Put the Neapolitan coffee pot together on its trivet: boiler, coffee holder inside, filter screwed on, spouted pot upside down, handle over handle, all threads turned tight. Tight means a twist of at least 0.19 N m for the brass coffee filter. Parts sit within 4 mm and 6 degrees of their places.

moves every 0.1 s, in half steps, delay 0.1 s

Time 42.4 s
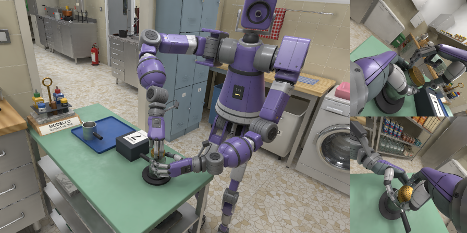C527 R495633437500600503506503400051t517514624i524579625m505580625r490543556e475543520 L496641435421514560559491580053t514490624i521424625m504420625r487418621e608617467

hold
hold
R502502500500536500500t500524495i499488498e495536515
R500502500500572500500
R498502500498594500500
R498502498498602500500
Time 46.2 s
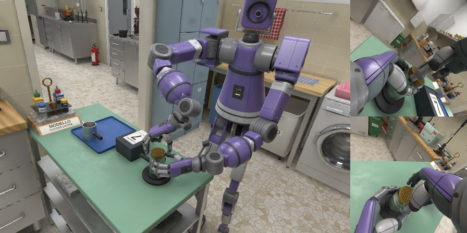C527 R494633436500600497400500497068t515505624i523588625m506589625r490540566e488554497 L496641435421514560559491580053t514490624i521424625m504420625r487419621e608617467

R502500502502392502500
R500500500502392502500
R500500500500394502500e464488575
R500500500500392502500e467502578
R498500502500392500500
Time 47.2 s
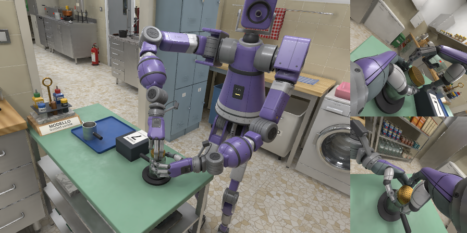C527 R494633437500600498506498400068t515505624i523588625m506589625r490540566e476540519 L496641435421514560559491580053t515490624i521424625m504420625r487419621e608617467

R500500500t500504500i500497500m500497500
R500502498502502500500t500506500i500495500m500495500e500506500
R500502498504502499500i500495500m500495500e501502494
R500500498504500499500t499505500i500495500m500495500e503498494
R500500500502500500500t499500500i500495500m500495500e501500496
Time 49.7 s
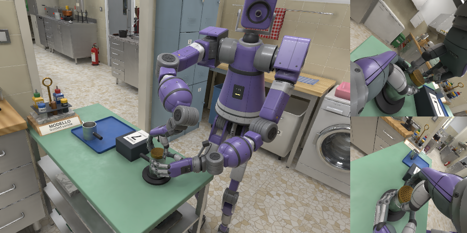C527 R494633437500600500430500571051t515512624i524578626m506578625r490543555e497562489 L496641435421514560559491580053t515489624i521424625m504420625r488419622e608617467

R502498498500596500500
R502500498500588500500
R502498498498574500500
R502498498498542500500
hold
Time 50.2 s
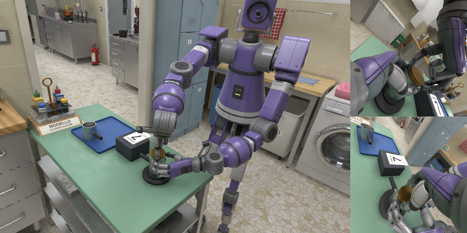C527 R494633437500600500501500600051t516512624i524578626m506578625r490543555e512566479 L496641435421514560559491580053t515490624i521424625m504420625r488419622e608617467

hold
Rt501520497
Rt500510499i499495499m500495499
Rt500499500i500501500m500500501
Rm500501500
R500500498500496500500t500498500i500501500m500501500
R500500498500468500500t500498500i500501500m500501499
R500500498500436500500t500497500i500502500m500502500
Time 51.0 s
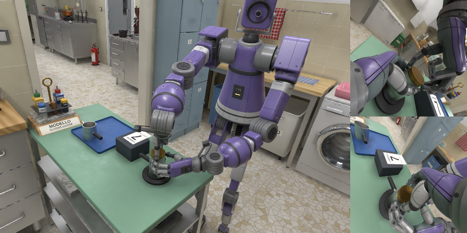C527 R495633437500600500502500600055t516510624i524581626m506581626r490543555e514566478 L496641435421514560559491580053t515489624i521424625m504420625r488419622e608617467

R498500500498418500500t500494500i500508500m500508499r500498504
R498500502500404500500t500496500i500508500m500509499r500497506
R500500502500396500500i500505500m501506500r500498508
R502500500500392500500t499500500i500500499m501501500
R502500500500392500500i500499500m500498500r500500504
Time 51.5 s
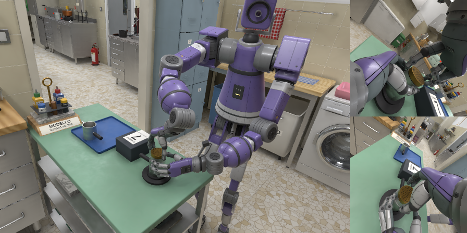C527 R494633436500600500432500573070t516505624i524590626m506590625r490540561e499561487 L496641435421514560559491580053t515490624i521424625m504420625r488419622e608617467

R502500500500392498500i500499500m500498500
R502500500500392498500
R502500500500390500500r500500501e450460559
R502500500500394500500
R502500500500392498500
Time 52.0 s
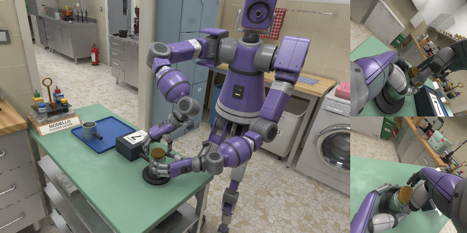C527 R494633436500600500402500481068t515505624i524589625m506589625r490540566e486552500 L496641435421514560559491580053t515490624i521424625m504420625r488419622e608617467

R500500502500390498500
R500500502500394500500
R500500500500394500500e474488563
R500502500500396498500
R496500497498408498500
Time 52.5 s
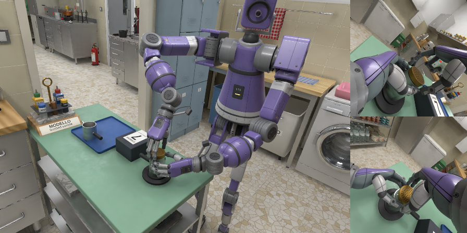C527 R495633437499600501463501407068t515505624i524588625m506588625r490540566e476546517 L496641435421514560559491580053t515490624i521424625m504420625r488419622e607617467

R495496495498448498500
hold
hold
hold
Rt500503500i500497500m500497500
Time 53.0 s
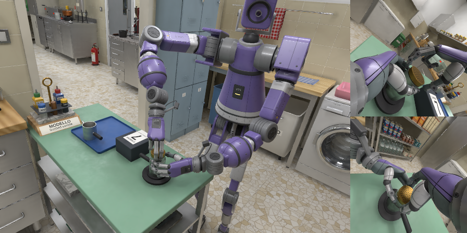C527 R495633437500600500505500400068t515505624i524588625m506588625r490540566e476539517 L496641435421514560559491580053t515490624i521424625m504420625r488419622e607617467

R500502498t500505500i500495500m500495500
Ri500495500m500495500
Rt500504500i500495500m500495500
Rt500504500i500495500m500495500
Rt500499500i500495500m500495500
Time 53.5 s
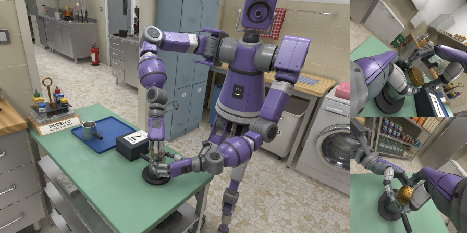C527 R495633436500600501505501400058t515509624i524583625m506583625r490540566e476540517 L496641435421514560559491580053t515490624i521424625m504420625r488419622e607617467

Ri500495500m500495500
Rt500501500i500499500m500499500
Rt501509500i500497500m500497499r500500499
R502500502500508500500t501517498i499494499m500494498r500500497
R504502503500542500500t501522497i499490498m500491497
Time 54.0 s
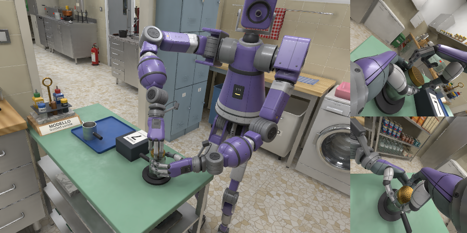C527 R495633436500600500504500400054t515510625i524579626m506579625r490540566e476540517 L496641435421514560559491580053t515490624i521424625m504420625r488419622e607617467

R500502502500580500500m500490498r500500497
R498500500500602500500t504521497i499488498m500488497r500500497
R498498498498610502500
R500498498500610502500m499488498r500500497e529526434
R500498498500612502500
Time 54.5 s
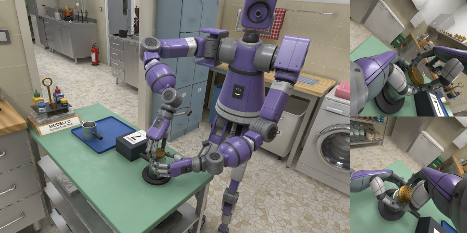C527 R494634436501600500440501420051t514512624i524578625m507578625r490540561e476552516 L496641435421514560559491580053t515490624i521424625m504420625r488419622e608617467

R502498498500608502500r500501497e547520420
R502498500500610502500
R502500500500612500500
R502500498502610500500i499489499r500501499
R502498498502610500500e560524441
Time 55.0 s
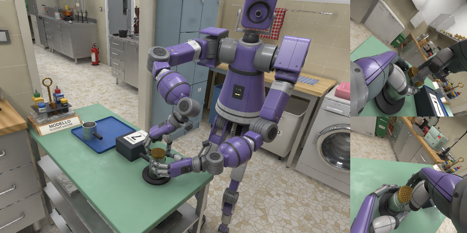C527 R494634436500600499400500509051t515512624i524578625m506578625r490541557e488559498 L496641435421514560559491580053t515490624i521424625m504420625r488419622e608617467

R502500498500610500500e560508443
R502498498500610500500r500501499
R502498498500608500500
R502498498500596500500
R502498498500584500500
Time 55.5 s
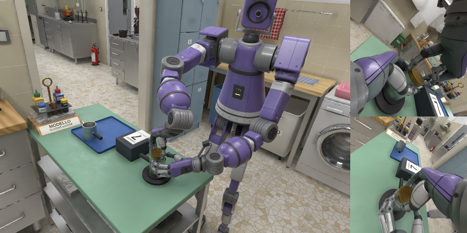C527 R494634437500600500454500589051t514512624i524578625m506578625r490543556e504564484 L496641435421514560559491580053t515489624i521424625m504420625r488419622e608617467

R500498498498572500500
R500498498498544500500
hold
R501498496
hold
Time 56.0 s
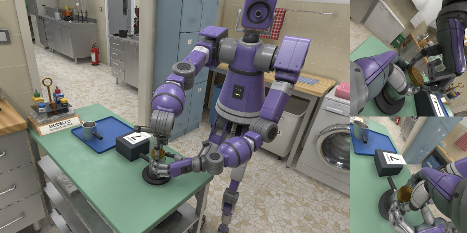C527 R495634437500600501503499600051t515512624i524578625m506578625r490543556e514567478 L496641435421514560559491580053t515489624i521424625m504420625r488419622e608617467

hold
R500498498498502500500t501516498i499491499m500491498
Rt500505500i500497500m500497500
Rt500499500i500501500m500501500
R501498496500494502500t500499500i500501500m500501500
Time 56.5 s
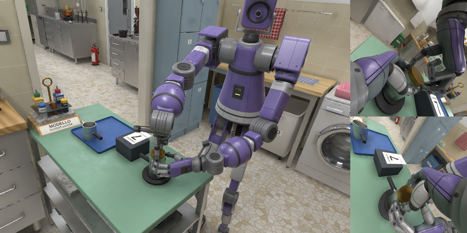C527 R495634437500600500504500600052t515512624i524579626m506578626r490543556e514567478 L496641435421514560559491580053t515489624i521424625m504420625r488419622e608617467

R501500496500468502500t500498500i500502500m500501500
R500500498498442500500t500498500i500502500m500501500
R498500500498426500500t500495500i500505500m500506500r500499502
R498500500500410500500t500495500i499507500m500509499r500499505
R500500500500396500500m500508499r500499505
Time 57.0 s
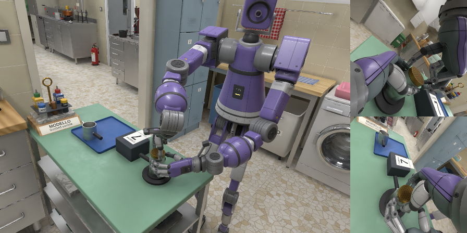C527 R495633436500600500468500595060t515508624i524584626m506583626r490543556e506565482 L496641435421514560559491580053t515490624i521424625m504420625r488419622e608617467

R500500502500392500500t500499500i500502500m500503500r500499506
R500500502500394500500m500499500r500499505
R500500500502392498500r500499504
R502500500502392498500
R502500500500392500500
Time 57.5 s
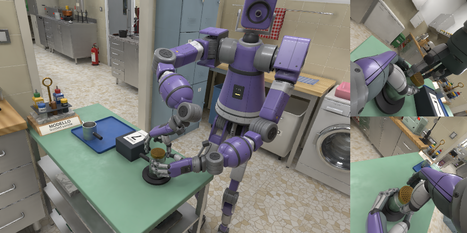C527 R494633436500600500403500526069t515505624i524589626m506589625r490541565e492557493 L496641435421514560559491580053t515490624i521424625m504420625r488419622e608617467

R502500502498394500500
R500500502500392498500e454466570
R500500500500390498500
R500500500500394498500
R500502502500394498500e471490566
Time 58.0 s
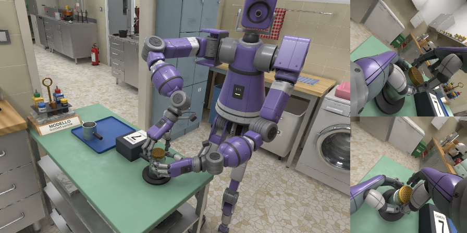C527 R495633436500600500427500432068t515505624i524589626m506589625r490540566e479548510 L496641435421514560559491580053t515490624i521424625m504420625r488419622e607616467

R500500500500394498500
R500500500498402498500
R497496495496440499500
hold
hold
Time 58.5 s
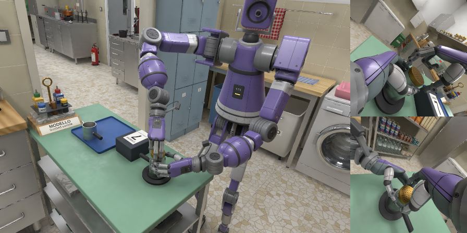C527 R495633437500600500503500400068t515505624i524589626m506589625r490540566e476541518 L496641435421514560559491580053t515490624i521424625m504420625r488419622e607616467

hold
hold
hold
Rt500505500i500497500m501495500
R498502500
Ri500496500m500495500
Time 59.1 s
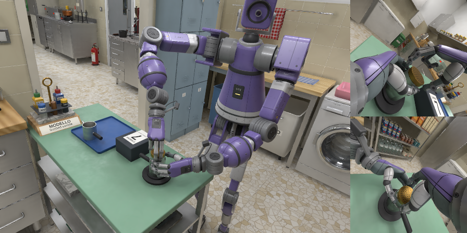C527 R495633436500600500504500400064t515508624i524587626m506586625r490540566e476540518 L496641435421514560559491580053t515490624i521424625m504420625r488419622e607616467

R500502500t500504500i500496500m500495500
Rt500504500i500496500m500495500
Rt500499500i500496500m500495500
Ri500495500m500495500
Ri500495500m499500500 Lt503462491i500522495m500511498r499504500
Ri500495500m500501500
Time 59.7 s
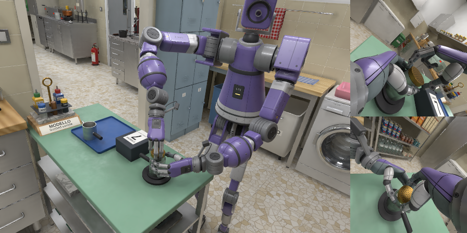C527 R495634436500600500504500400055t515509624i524580626m506579626r490540566e476541518 L496641435421514560559491580053t515490624i521424625m504420625r488419622e607616467

R500500500500508500500t500504500i500498500m500498500
R502502502502542500500t500512499i499495499m500493498r500500498
R500502502502580500500t501519498i499491498m500490497r500500497
R498500500498602500500t503521497i499489498m500489497r500500497
R500498498498608502500t503519498r500500497
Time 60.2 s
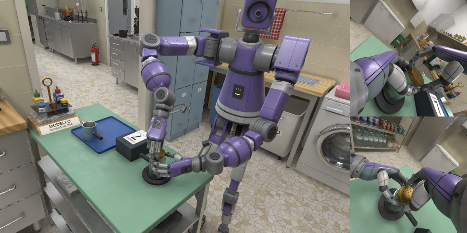C527 R494634437500600501466501406052t514511624i524578625m506578625r490540563e475548520 L496641435421514560559491580053t515490624i521424625m504420625r487419622e607616467

R502498498500608502500r500500497e529524434
R502498498500608500500
R502498498500610502500t503519498r500501497
R502498500500610502500e551524425
R502498500500608500500
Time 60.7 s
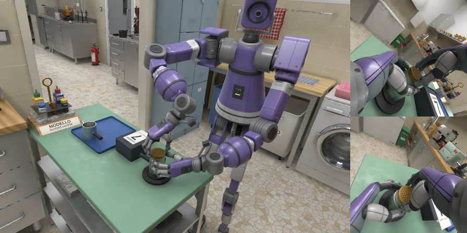C527 R494634436500600500402500478051t514511624i524578625m506578625r490541559e483556505 L496641435421514560559491580053t515490624i521424625m504420625r487419622e608617467

R502498498502606500500r500501498
R502500498502608500500
R504500499500604500500e560508445
R504498499500590500500r500501499
R503498496500570500500
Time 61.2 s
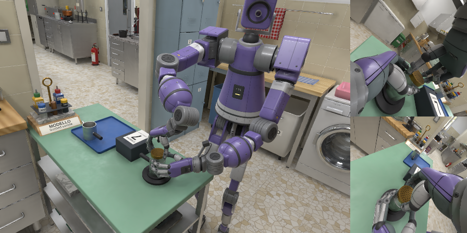C527 R494634437500600500426500568051t515511624i524578625m506578625r490542557e497562489 L496641435421514560559491580053t516489624i521423625m504420625r487419622e608617467

R502500498500560500500
R502498498500556500500 Lt502463491r501505499
R502498498498558500500
R503498496498558500500
R503500496500556500500t506519498
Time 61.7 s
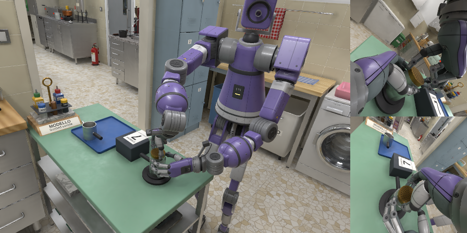C527 R494634437500600500473500596051t512512624i525578625m507578625r490543556e506565483 L496641435421514560559491580053t516489624i522424626m504420625r488419622e607616467

R503498496500554500500
R503498496498536500500t509519498i497490499
R503498496498516500500
Rt511519498e496498499
hold
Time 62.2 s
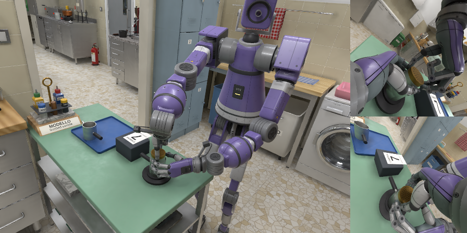C527 R494634437500600501503499600051t514512624i524577625m507579625r490543556e517567477 L496641435422514560560491580053t515489624i522423626m504419626r488419622e607616467

hold
R503498496
Rt505515498i498492499m499490498 Lt501470495i499519496m500510499r500504500
Rt502506500i499497500m499496500 Lt500488499i500507499m500504499r500501500
R503498496498504500500t500499500i500501500m500501500 Lt500501500i500499500m500499500r500499500
Ri500501500 Lr500499500
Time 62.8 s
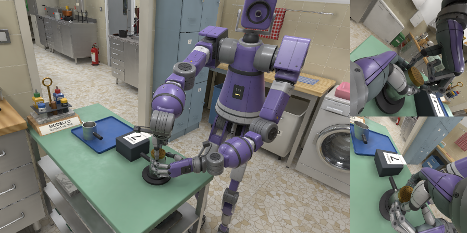C527 R494634437500600501503499600051t515512624i524578626m507580625r490543556e515567478 L496641435422514560560491580054t515490624i521423626m504419626r488418622e608617466

Rt500498500i500501500m500501500 Lt501501500i500498500m500498500r500498500
R502500498t500498500i500502500m500502500 Lt500501500i500498500m500498500r500498500
R500498498t500495500i500506500m500505500r500500501 Lt500504500i500494500m500495500r500495500
R500480500t500491500i499513500m500510500r500498505 Lt500507500i500489500m500491500r500490500
R500458500500498500500t500491500i499512500m499511500r500499505 Lt500509500i500487500m500488500r500487500
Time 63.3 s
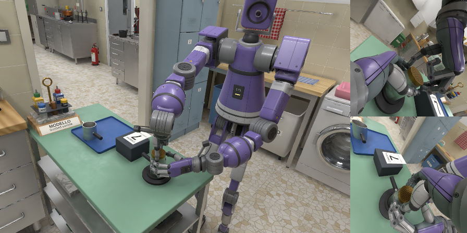C527 R495634436500600500505500600059t515509625i524582626m507583626r490543556e515566478 L496641435421514560559491580061t515493624i522419626m504416626r488415622e608617467

R489456506500494500500m499507500r500499505 Lt500506500m500492500r500492500
R477470515500490500500r500499505 Lm500498499r500498500
R454484531500480500500r500499504e442474535 Lr500502500
R432494548500468500500r500499503e429470549 Lt500499500i499499500
R417502560500462498500e425474563
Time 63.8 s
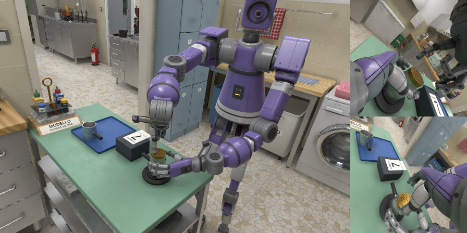C527 R490625439499600500496500600079t515500625i523594626m506594626r490541564e503560484 L496641435421514560559491580081t515502624i522406626m504406625r488404622e608617467

R413506563500460498500e428482567
R409506564500458500500
R411506563500458500500
R409508564502458500500
R409508562500458500500
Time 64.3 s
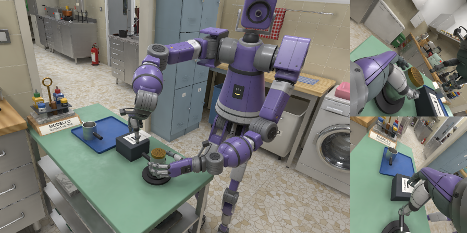C527 R466626456500600500459500591079t515500625i523594626m506594626r490540566e484555502 L496641435421514560559491580080t515501624i521405626m504406625r488405622e607616467

R409510562500458500500
R411510565500458500500
R411510565500458502500
R411510565500458502500
R413510565500458500500
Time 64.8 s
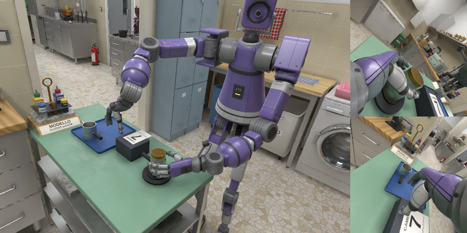C527 R442629473500600500427500568079t515500625i523594626m506594626r490540566e474551523 L496641435421514560559491580080t515501624i521405626m504406625r488405622e607616467

R411510565500458500500
R408512566500458500500
R413512563498458502500
R419510560498462502500
R429508553500466500500
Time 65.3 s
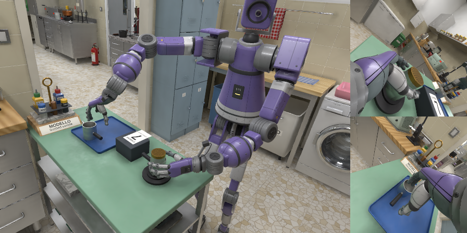C527 R418632490500600500406500535079t515500625i523594626m506594626r490540566e471551543 L496641435421514560559491580080t515501624i521405626m504406625r488405622e607616467

R445506540500474500500
R461504526500482502500
R480502513
hold
hold
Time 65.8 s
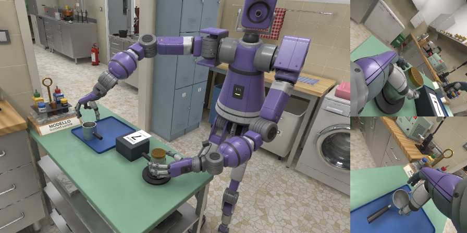C527 R405634500500600500401500515079t515500625i523594626m506594626r490540566e471552551 L496641435421514560559491580080t515501624i521405626m504406625r488405622e607616467

R500500500
hold
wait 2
R502522500e500502490
R502544500498498500500
R500554500
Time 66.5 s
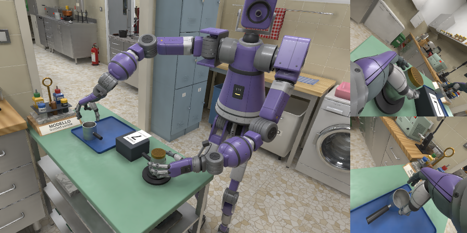C527 R405637500500600500401500515079t515500625i523594626m506594626r490540566e471553550 L496641435421514560559491580080t515501624i521405626m504406625r488405622e607617467

R500552500
R500544500
R500536500
R500518500
R500506498
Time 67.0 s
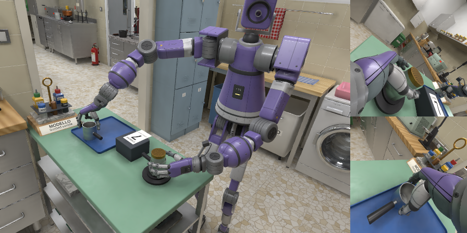C527 R405648500500600500401500514079t515500625i523594626m506594626r490540566e471558545 L496641435421514560559491580080t515501624i521405626m504406625r488405622e608617467

R500500500
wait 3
Rt500504500i500497500m500495500
R500500500500502498500
Rt500504500i500497500m500495500
Rt500504500i500497500m500495500
